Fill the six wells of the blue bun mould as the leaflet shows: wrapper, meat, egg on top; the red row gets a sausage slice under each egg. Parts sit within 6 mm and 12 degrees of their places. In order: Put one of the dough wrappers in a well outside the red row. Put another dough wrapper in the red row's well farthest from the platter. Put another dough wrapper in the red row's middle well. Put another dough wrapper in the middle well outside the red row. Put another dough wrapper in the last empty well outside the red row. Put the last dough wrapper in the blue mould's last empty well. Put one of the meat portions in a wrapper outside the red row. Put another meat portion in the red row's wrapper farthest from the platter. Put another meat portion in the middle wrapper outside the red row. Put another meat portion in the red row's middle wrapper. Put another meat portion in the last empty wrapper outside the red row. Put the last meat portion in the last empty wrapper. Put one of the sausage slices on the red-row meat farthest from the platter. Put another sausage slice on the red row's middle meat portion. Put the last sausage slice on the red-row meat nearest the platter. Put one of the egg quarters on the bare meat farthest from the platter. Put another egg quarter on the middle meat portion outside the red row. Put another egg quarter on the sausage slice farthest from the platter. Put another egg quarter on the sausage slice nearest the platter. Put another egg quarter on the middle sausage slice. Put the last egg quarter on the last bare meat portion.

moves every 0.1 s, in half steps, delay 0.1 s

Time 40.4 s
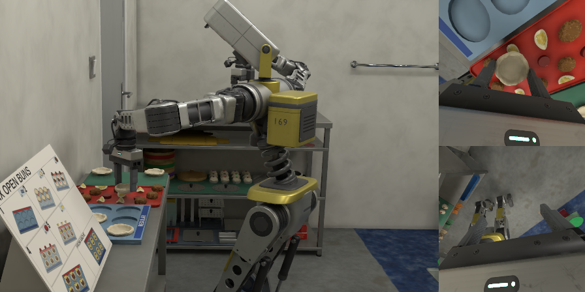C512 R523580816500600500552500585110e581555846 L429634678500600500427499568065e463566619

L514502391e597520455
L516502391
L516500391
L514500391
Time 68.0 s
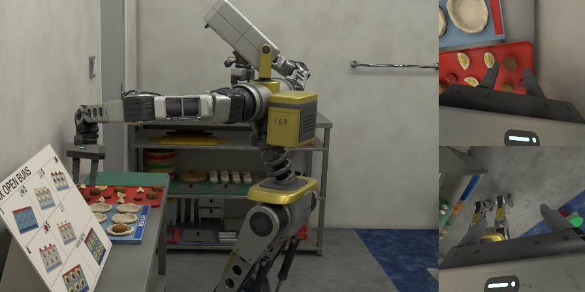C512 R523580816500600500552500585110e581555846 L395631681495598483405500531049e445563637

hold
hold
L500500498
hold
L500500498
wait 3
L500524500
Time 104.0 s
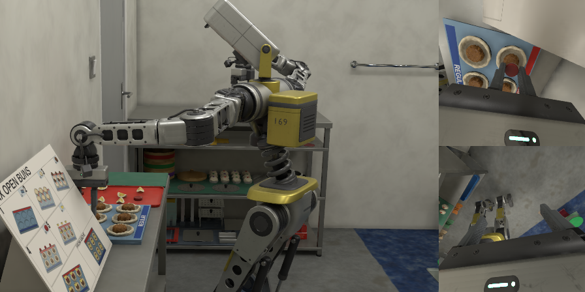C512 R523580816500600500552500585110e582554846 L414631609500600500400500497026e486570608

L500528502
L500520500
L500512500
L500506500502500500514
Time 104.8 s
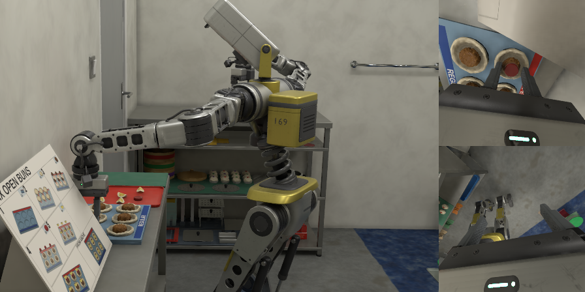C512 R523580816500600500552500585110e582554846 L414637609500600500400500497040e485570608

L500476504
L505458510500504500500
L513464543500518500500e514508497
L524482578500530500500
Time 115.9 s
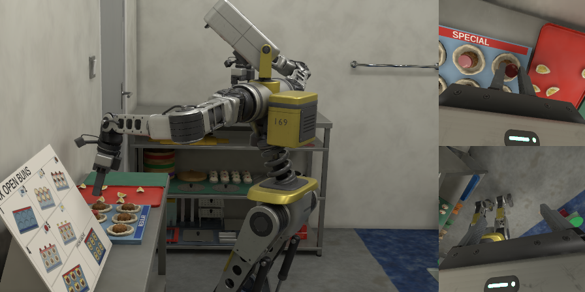C512 R523580816500600500552500585110e581554846 L411630655474597499497500600026e479569610

Le506500498
hold
hold
L500516500
L500530500
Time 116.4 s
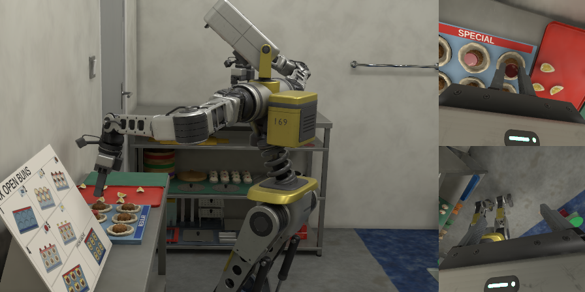C512 R523580816500600500552500585110e581554846 L412630654474597499497500600026e482569609

L500528500
L500520500
L500512500
L500506500500500500514
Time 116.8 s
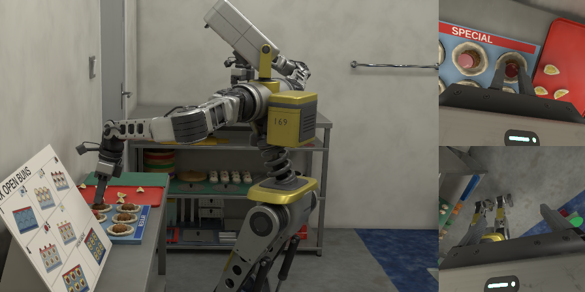C512 R523580816500600500552500585110e581554846 L412635654474597499497500600026e481569609

hold
hold
hold
L500496500
L500478502
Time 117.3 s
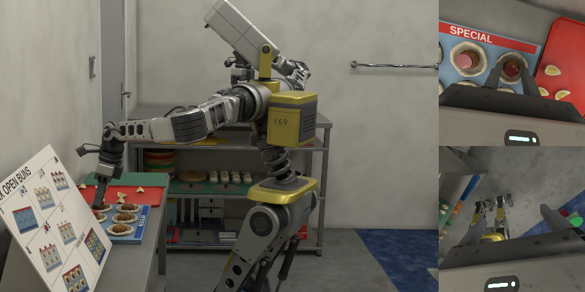C512 R523580816500600500552500585110e581554846 L412636654474597499497500600040e481569609

L499460508500500498500
L495468540501504488500
L489488575500508476512
L485504591500510472500
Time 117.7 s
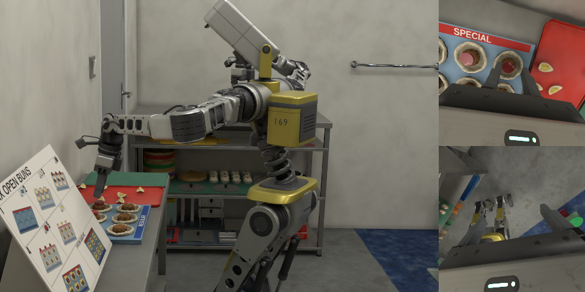C512 R523580816500600500552500585110e581554846 L412630657478597500498500600040e478568610

L487510591498510472500
L491510571498508478500
L495506544501504486500
L497504520
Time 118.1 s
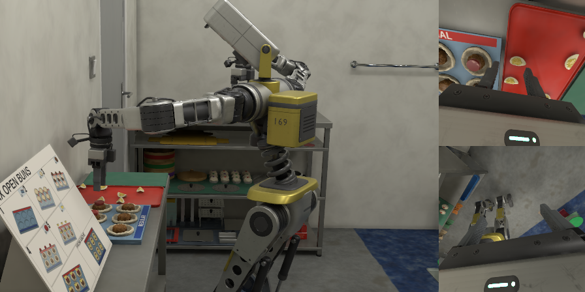C512 R523580816500600500552500585110e581554846 L409632676497600500505500600052e458566623

hold
hold
hold
L502524500
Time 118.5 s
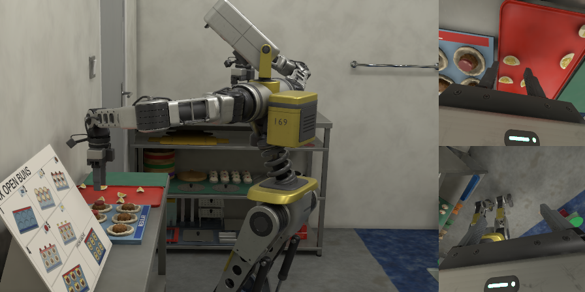C512 R523580816500600500552500585110e581554846 L409632679500600500505500600052e455566625

L502546500498498500500
L500546500
L500532500
L500518500
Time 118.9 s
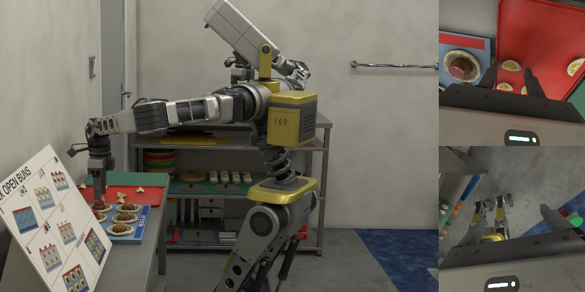C512 R523580816500600500552500585110e581554846 L409640679500600499505501600052e454567626

L500508500
hold
hold
L500500500500500500484
hold
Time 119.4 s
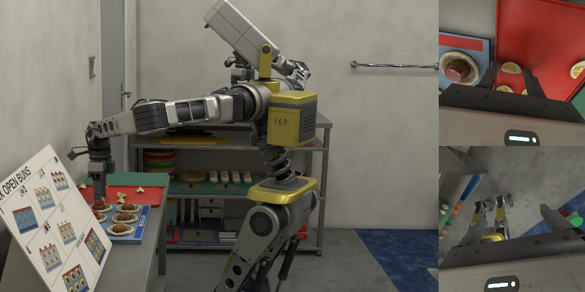C512 R523580816500600500552500585110e581554846 L409642679500600499505501600052e454567626

hold
hold
L500496500
L500474498
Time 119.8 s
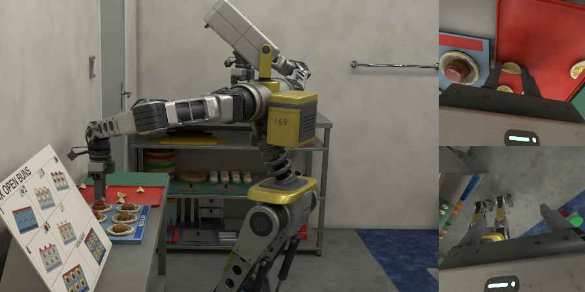C512 R523580816500600500552500585110e581554846 L409642679500600499505501600040e454567626

L503452492
L515448461500498500500
L529454428
L535470409502496500500
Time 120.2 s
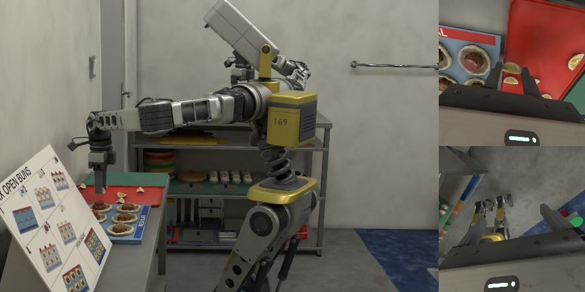C512 R523580816500600500552500585110e581554846 L411633673500600499504501600040e458566623

Re500498500 L537486403e582514448
L539496401498498498500e585520456
L539498403498496498500
L539498401
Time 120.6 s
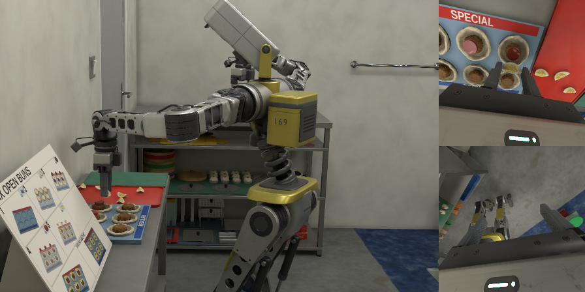C512 R523580816500600500552500585110e582554846 L419629651500600500502500600040e476569611

L539498401500498500500
L539500399500496500500
L539500399e573512489
L539498401498498500500e568512493
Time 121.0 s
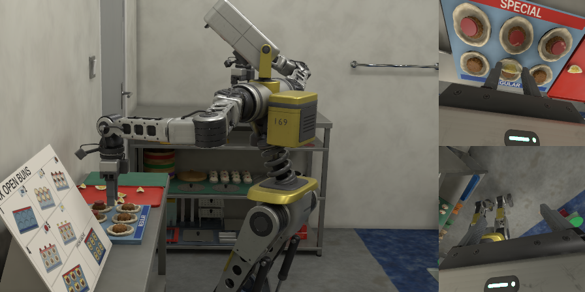C512 R523580816500600500552500585110e582554846 L428629629500600500499500600040e494571606

L537498407498496500500e554510498
L529498426e538502499
L516500451
L508500477
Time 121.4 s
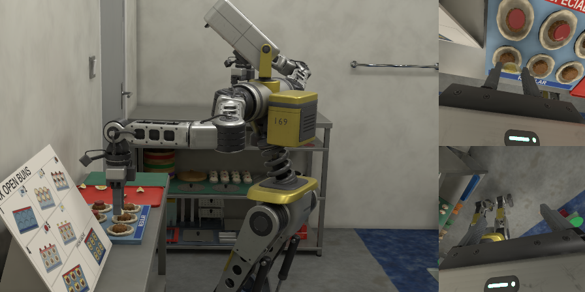C512 R523580816500600500552500585110e582554846 L435629611500600500497500600040e506573605

hold
L500500500
hold
L500502500
L500516500
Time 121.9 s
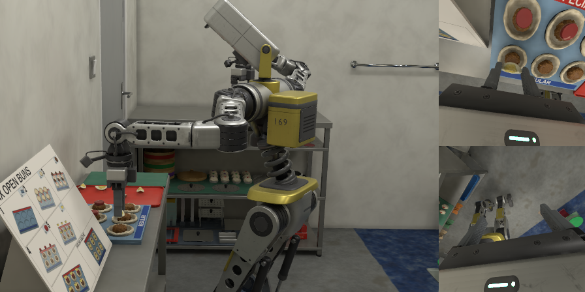C512 R523580816500600500552500585110e582554846 L436629609500600499497501600040e508573605

L498528500502498500500
L498528500
L500520502
L500512502
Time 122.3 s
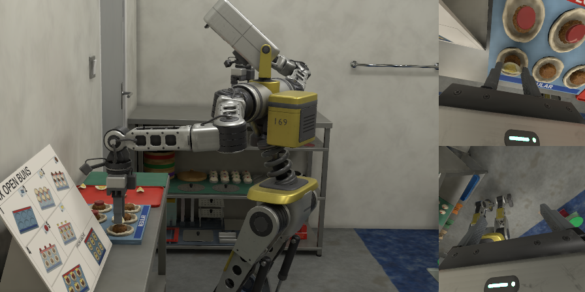C512 R523580816500600500552500585110e582554846 L436634609500600500496500600040e507573605

L500506500500500500512
hold
L500500500
hold
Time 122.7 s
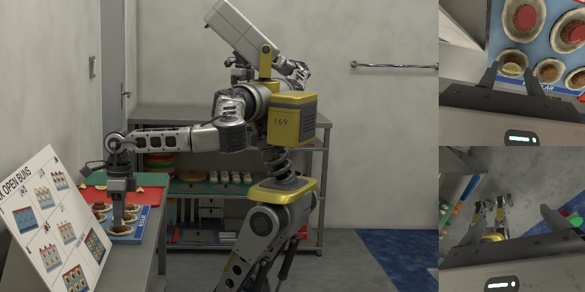C512 R523580816500600500552500585110e582554846 L436635609500600500496500600052e507573605

L500496500
L500476502
L499458510500498500500
L493466547500488500500e490504501
L488484583500478500500
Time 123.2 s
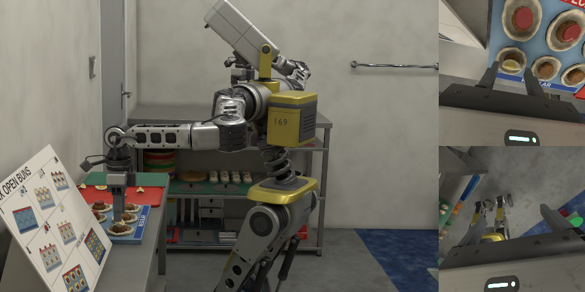C512 R523580816500600500552500585110e582554846 L436630610500600500496500600052e507572605

L485496597500474500500
L485504599500472500500
L485506601500472500500
L485506601500472500500e438498509
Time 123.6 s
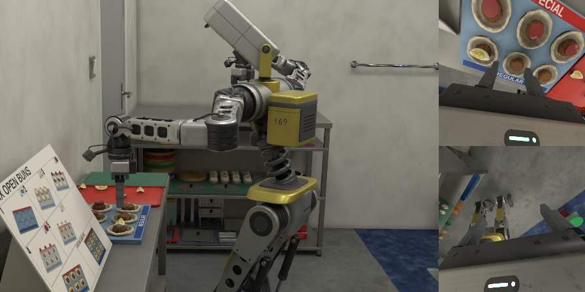C512 R523580816500600500552500585110e582554846 L433628630500600500477500597052e500572605

L483506601502472500500e431496513
L483506601502472500500e427494517
L485508601500472500500
L485506599500472500500
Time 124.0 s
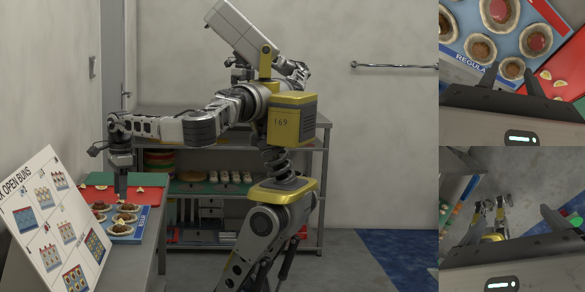C512 R523580816500600500552500585110e582554846 L429630653500600500457500590052e485571608

L485506599502472500500
L485506601502472500500
L485506601502472500500
L485506597500472500500
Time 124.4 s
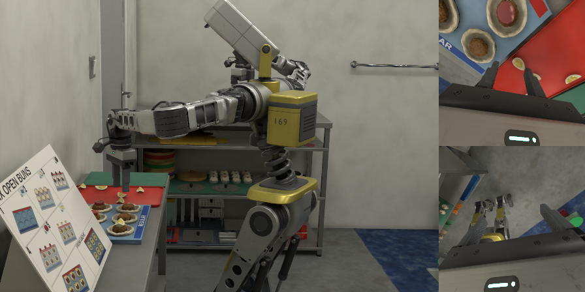C512 R523580816500600500552500585110e582554846 L426631675500600500439500580052e466567616

L487504575500478502500
L492504549502486502500
L496502522
L500500506
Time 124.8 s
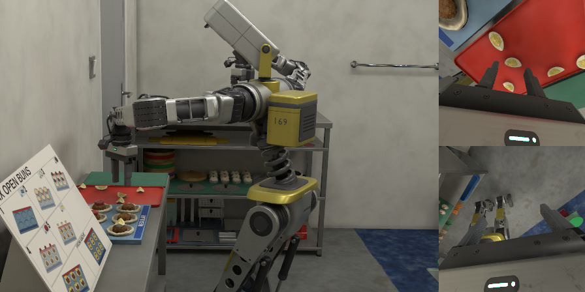C512 R523580816500600500552500585110e582554846 L423633692500600500427500569052e453564627

hold
hold
hold
hold
L500524500
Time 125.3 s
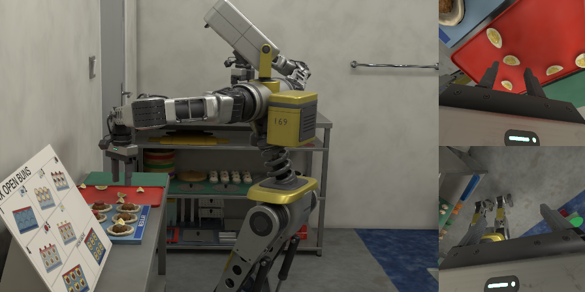C512 R523580816500600500552500585110e582554846 L423633692500600500427500568052e453564628

L498546498
L498546498
L500534500
L502520500
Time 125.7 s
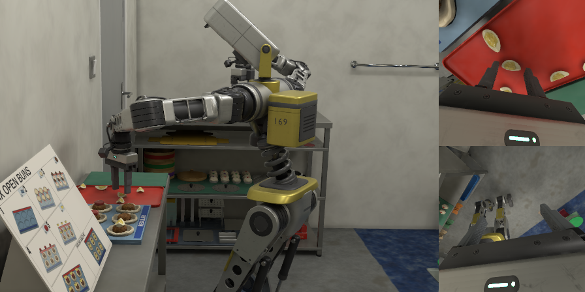C512 R523580816500600500552500585110e582554846 L423640692500600500427500568052e452566629

L500508500
hold
hold
L500500500500500500484
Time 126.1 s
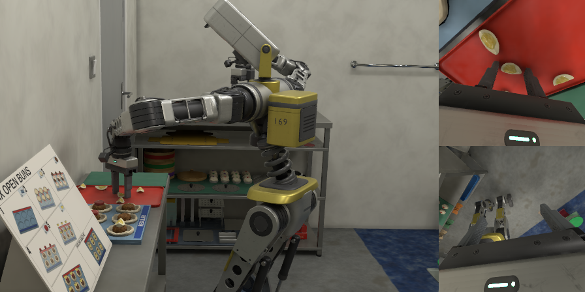C512 R523580816500600500552500585110e582554846 L423643692500600500427500568052e451566629

hold
hold
hold
L500496500
L500474498
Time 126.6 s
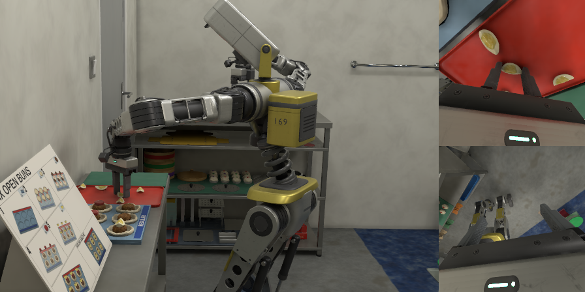C512 R523580816500600500552500585110e582554846 L423643692500600500427500568040e451566629

L503452490500502500500
L511456455500516498500
L516470419500530498500
L519482402500538500500
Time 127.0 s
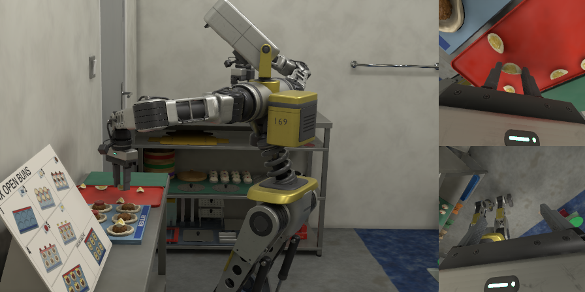C512 R523580816500600500552500585110e582554846 L424635688500600500431500572040e456566625

L521490398498538500500
L521492398498538500500e591520453
L519492400500538500500e591522459
L519492400500538500500e588522469
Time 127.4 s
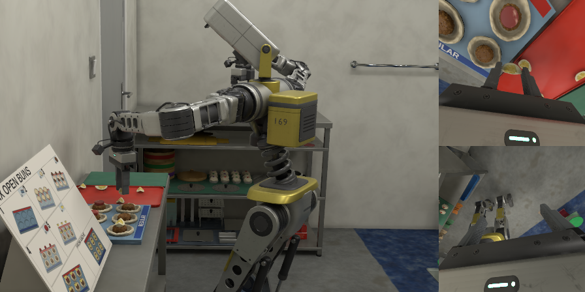C512 R523580816500600500552500585110e582554846 L428632666500600500454500589040e475568612

L521494398498538498500e581518478
L521494400498538498500
L519492404498538500500
L515494425498530500500
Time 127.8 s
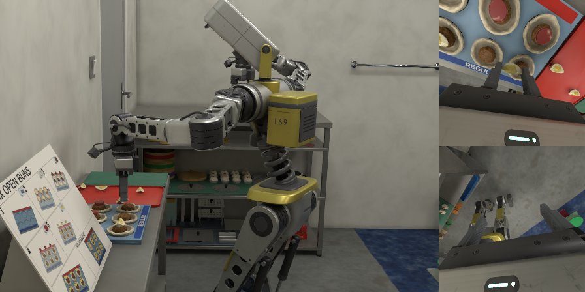C512 R523580816500600500552500585110e582554846 L433630644500600500481500598040e494572606

L508496451500518500500
L502498476500510500500
hold
hold
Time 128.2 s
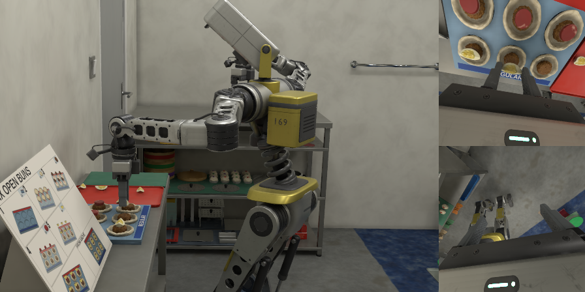C512 R523580816500600500552500585110e582554846 L435629632500600500497500600040e502572605

hold
L502516502
L502530502
L500530500
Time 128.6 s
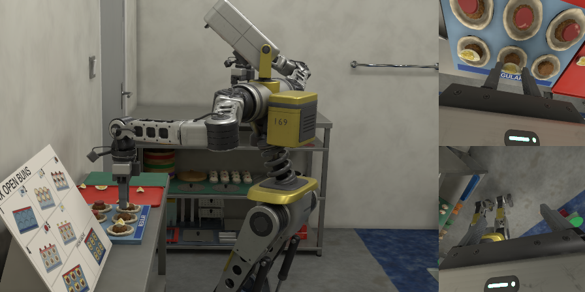C512 R523580816500600500552500585110e582554846 L435632632500600500497500600040e502572605

L500522500e500504500
L500512500e502506500
L498504500500498500512e500504500
L500502500
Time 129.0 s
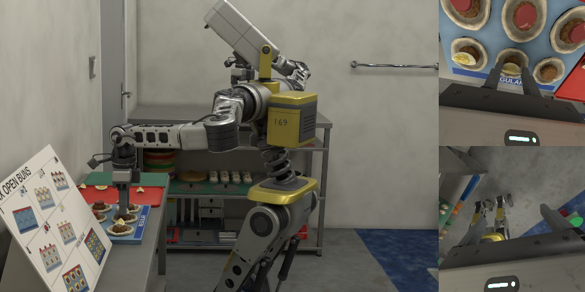C512 R523580816500600500552500585110e581554846 L435636632500600500497500600044e502573605

hold
hold
L500496500
L500476502500502500500
L501458512500508500500
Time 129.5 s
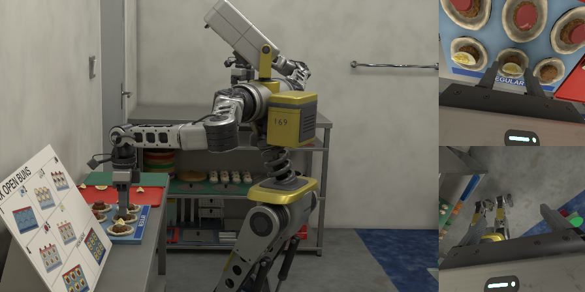C512 R523580816500600500552500585110e582554846 L435636632500600500496500600052e502573605

L502466550500528500500
L500484586500548500485e456498505
L499498602500556500500e440494508
L500506604500558500500e433490511
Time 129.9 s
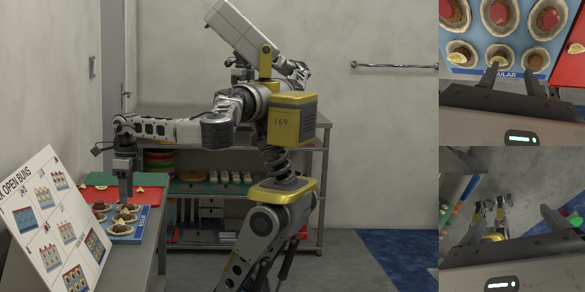C512 R523580816500600500552500585110e582554846 L435629642500600500516500599052e497572606

L502510606500558500500e423490518
L500510606500558500500
L500510606502560500500
L502508604502558498500
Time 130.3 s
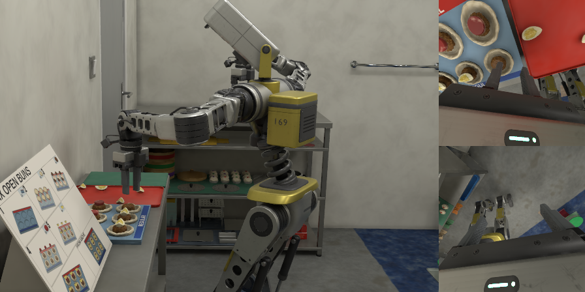C512 R523580816500600500552500585110e581554846 L435631666500600499557501582037e480569610

L502508604500558500500
L502508604500558500500
L502508606502558500500
L501508600502556500500e422486582
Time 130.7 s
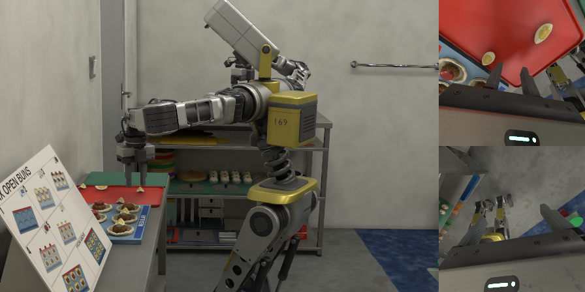C512 R523580816500600500552500585110e581554846 L436633689500600499588500548037e459566622

L500506578502544500500e443486568
L500504550502528500500
L500502524500512500500
L501500508500504500500
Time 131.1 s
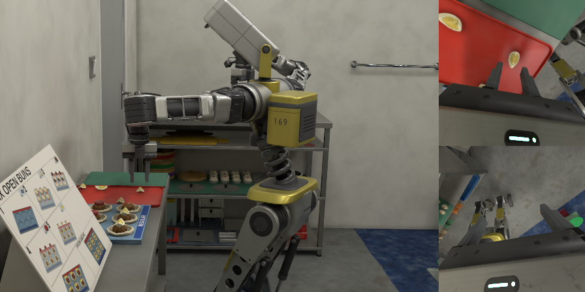C512 R523580816500600500552500585110e582554846 L436634706500600500599500517037e446564636

hold
hold
hold
hold
L500522500
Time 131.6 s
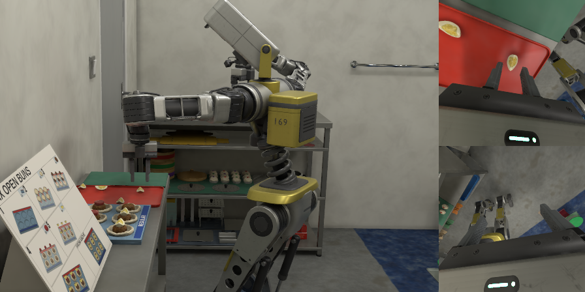C512 R523580816500600500552500585110e582554846 L436634707500600500599500515037e445564637

L500544500
L500546500
L500534500
L500518500
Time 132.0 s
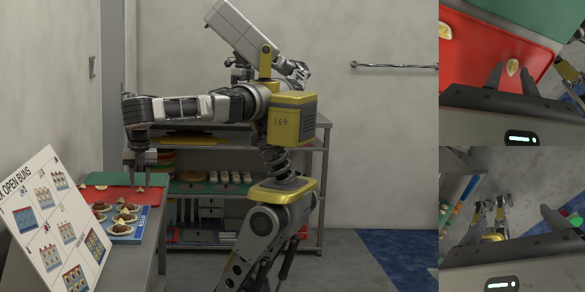C512 R523580816500600500552500585110e582554846 L436641707500600499599500515037e444566639

L500508500502500502483
hold
hold
hold
